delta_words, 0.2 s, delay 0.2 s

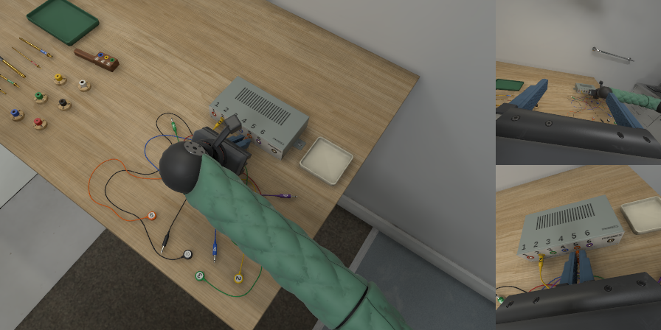R -3 700 429, 46 63 63, 81 0 -59, 6. L -505 390 253, 76 8 64, 65 -5 -76, 110. Camera 734, 1 88 47, 100 -1 0

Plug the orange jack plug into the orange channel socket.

R right 6 away 10 tipaway 0 close 6 L right 0
